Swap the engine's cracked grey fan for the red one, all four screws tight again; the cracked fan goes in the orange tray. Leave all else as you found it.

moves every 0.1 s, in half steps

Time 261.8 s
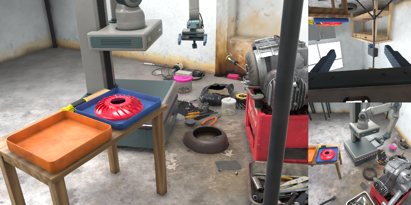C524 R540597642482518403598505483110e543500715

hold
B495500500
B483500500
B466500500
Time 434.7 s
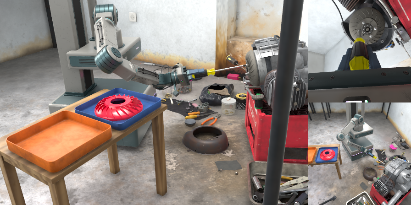C524 R555632636597482485523578557031e446594592

R503502500389520515500
R502502497387520516500
R502502497385522517500
R502500497385522517500
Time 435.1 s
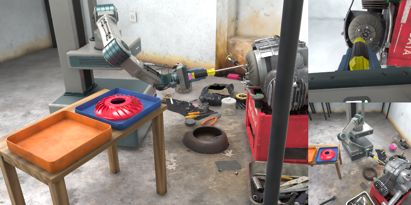C524 R555633636597481486515596476031e456587592

R502500497388522517500
R502500497388522517500
R502500497387522516500
R501498496387522516500
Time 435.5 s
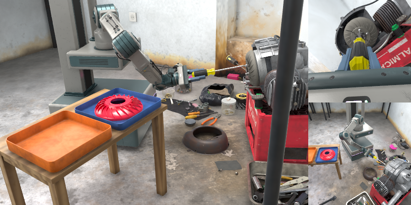C524 R555633636597482486499560420031e467579593

R501498496387522516500
R501496496387522516500
R501496496387522516500
R501496496387520516500e553462523
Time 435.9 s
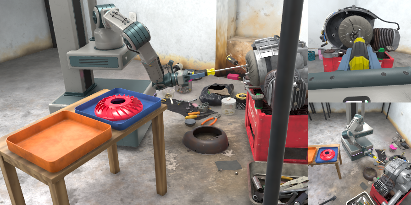C524 R555633635597482485481476405031e478571597

R502496497387520516500
R501496498393520513500
R501496498430514509500
R501496498470504502500
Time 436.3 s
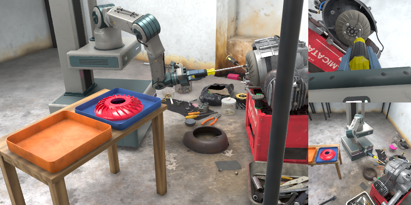C524 R555633635597482485477420444031e488565603

R493498499e493506492
R488500503507498498500e472518484
R488502503547490491500e446530468
R496500502592482486500e430538463
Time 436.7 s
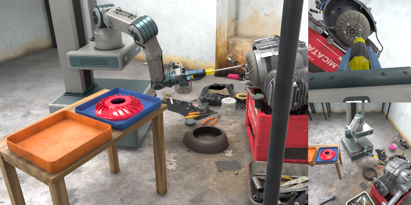C524 R553633635597482486477426437031e483568600

R499498502620478482500
R502498501626476481500
R502498501626476481500
R502500501623476482500
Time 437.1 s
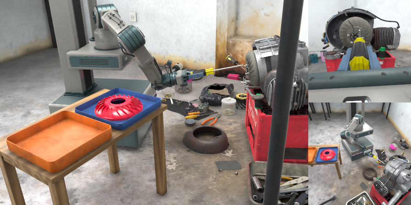C524 R553633635597482485485502401031e470576594

R500498503623476482500
R500500503623476482500e450532489
R500498503625476483500
R500498503626476481500
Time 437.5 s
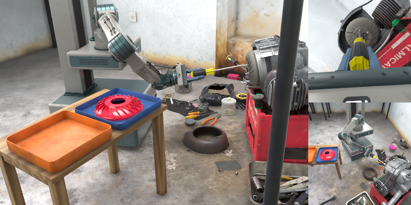C524 R554633636597482485505577437031e459583592

R500500500626476481500
R500500500624476480500
R498498499623476482500
R498498499618476482500
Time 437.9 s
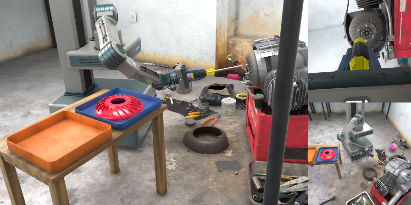C524 R554633636597482485521596520031e448591591

R501498498585484488500
R506500499546490493500
R504498498518496496500
R502500497
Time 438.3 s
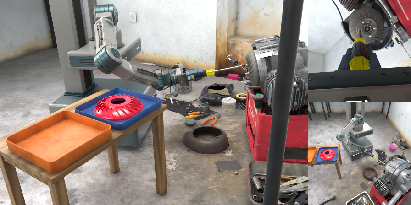C524 R554633636597482486523578558031e444595592

R501500496
hold
R502500494
R501500496
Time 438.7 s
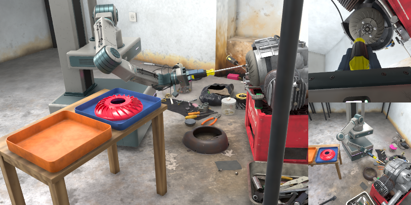C524 R554633635597482486523577559031e444595592

R499500494
hold
R503498500
R508498503
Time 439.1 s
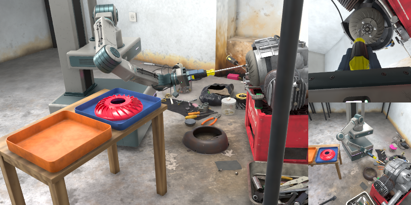C524 R554633635597481487523578559031e444594592

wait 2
R503498500
hold
R503498500500502500500
hold
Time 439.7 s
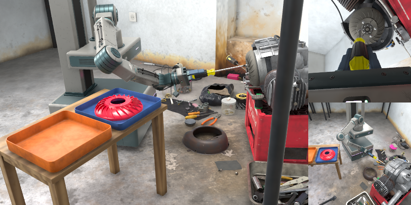C524 R555633635597481486523578559031e444595592

hold
R502500501457510507500
R503500502415518512500
R503502502391522517500
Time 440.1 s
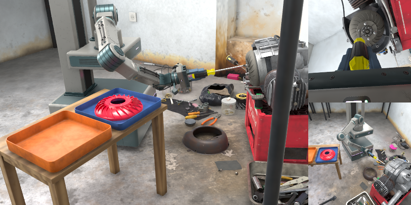C524 R555633636597481485523591534031e448593592

R503500500388522517500
R501502498387522518500
R502502497387522518500e547462501
R502502497387522516500
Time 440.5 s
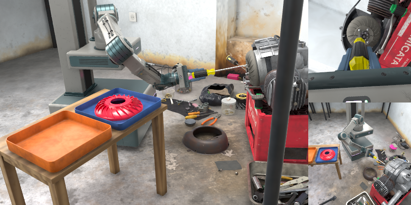C524 R555633636597482485508585449031e458585592

R502500497388522517500
R502498497388522517500
R502498497388522517500
R502498497387522516500
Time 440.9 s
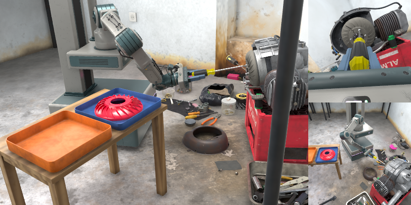C524 R555634635597482485490524404031e468577593

R502498497388522517500
R501498496388520517500
R501498496388520517500e554466525
R502496497388520517500
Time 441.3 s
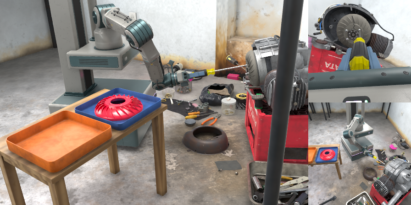C524 R555633634597482486478448417031e480570598

R501496498395520515500
R501496498431514510500
R501498498472506504500
R494500501
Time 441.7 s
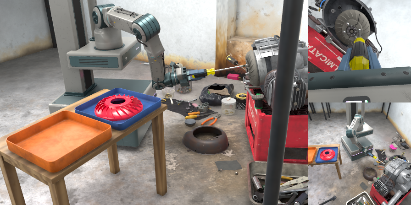C524 R555633634597482486477419446031e487565602

R488502503507500498500
R488502503549492492500
R496500502592482486500
R500498500619478481500e431536464
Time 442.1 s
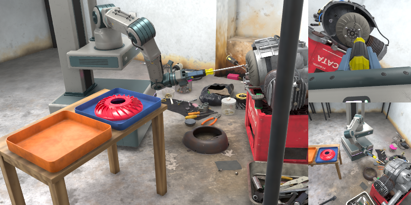C524 R553633635597482485478449417031e482568599

R502498501623476482500
R500498500626476481500
R502498501624474480500
R499500502624476480500
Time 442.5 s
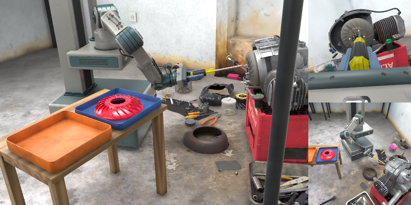C524 R553633635597481485492534406031e469576593

R500500503623476482500e435542485
R500498503625476483500
R500498500624476480500
R500498500624476480500
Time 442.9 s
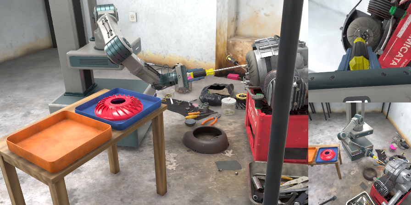C524 R553633635597482485512593466031e457585591

R500500500624476480500
R500500500624476480500
R498500499618476482500
R501498498585482488500
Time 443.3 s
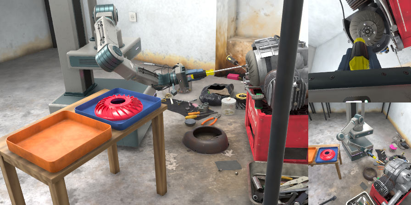C524 R553633635597482485523585548031e446593592

R503498500546490493500
R504498501518496496500
R503498502
R502498504
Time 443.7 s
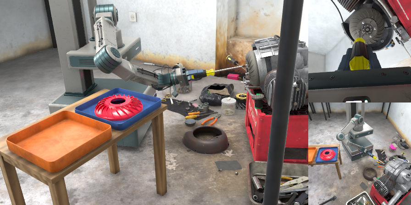C524 R554633635597482485523577559031e444595592

R504498505
R504498505
R502496507
R502496507
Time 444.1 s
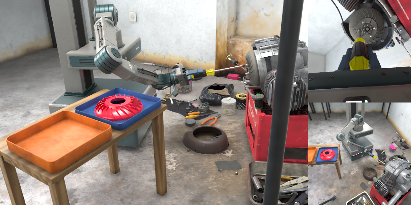C524 R554633636597482485524577559031e444595592

hold
R504498501
R506500495
hold
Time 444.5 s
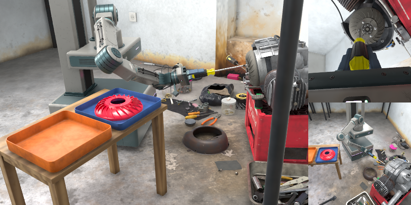C524 R555633636597482485524577559031e445595592

R502500497
hold
hold
R503500500457508507500
R503502500415516512500
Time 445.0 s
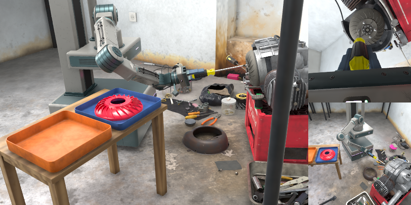C524 R555633636597482485523587543031e446594592

R503502500389522515500
R503502500388522517500
R501500498385522517500
R502500497385522517500
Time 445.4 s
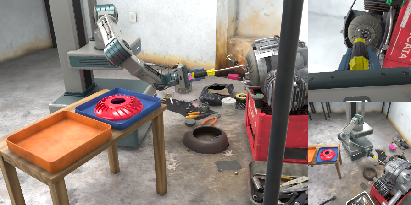C524 R555633636597482486513593466031e456587592

R502500497387522516500e549460502
R502500497388522517500
R501498496388522517500
R501498496387522516500
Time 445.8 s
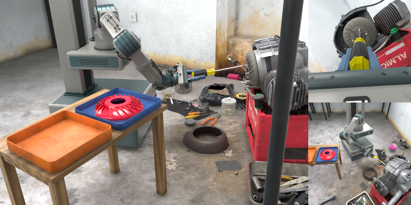C524 R555633635597482486494543410031e466579593

R502498494387522516500
R501498496387522516500
R501496496387522516500
R501496496388520514500e554466525
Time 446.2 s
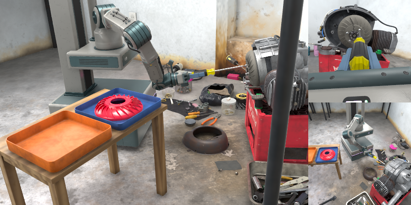C524 R555633635597482485480466408031e478571597

R502496497389520515500
R501496498395520515500
R501496498430514509500
hold
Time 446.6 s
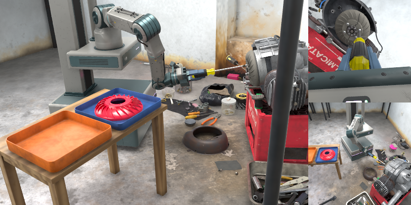C524 R554633634597482485477419446031e488565602

R494500501496500499500e491502493
R488500503507498498500e468516480
R488500503547490491500e440532466
R495500504593482484500e430540463
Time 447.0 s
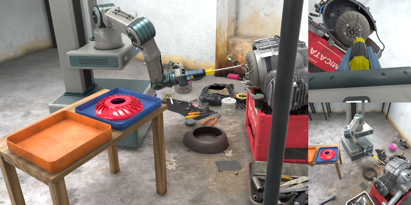C524 R553633635597482486477432431031e482568599

R499500502620478482500
R502498504626476481500
R500496503625476483500
R500498503623476482500
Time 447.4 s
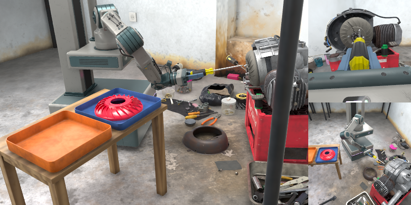C524 R553633636597482485487513402031e469576594

R500498503624476480500e451532488
R500500503624474480500
R500500503624474480500
R500498500625476483500
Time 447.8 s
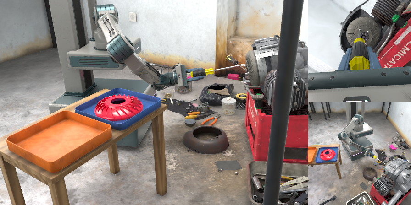C524 R553633636597481486508584446031e459583592

R500498500625476483500
R500498500623476482500
R500500500624476480500
R500500500618476482500e447544507
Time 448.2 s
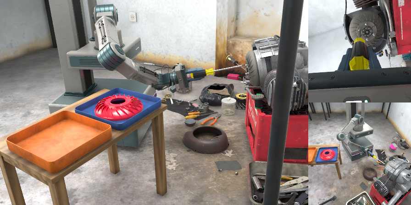C524 R553633636597482485522593530031e448591591

R501498498585484488500
R504498498548490494500
R504498498518496496500
R502500497
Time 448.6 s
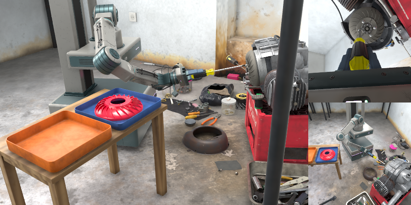C524 R554633636597482486523577559031e443596592

R501500496
R502500494
R502500494
R501500496
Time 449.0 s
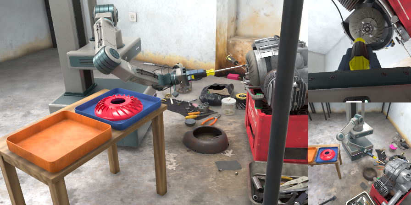C524 R554633635597481486523578559031e443596592

R498502496
R499502494502502501500
R503500500
R508496503
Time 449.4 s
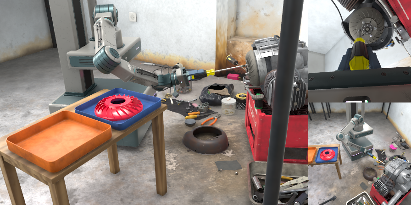C524 R554633635597481487523577559031e443595592

hold
hold
hold
R503500500455510506500
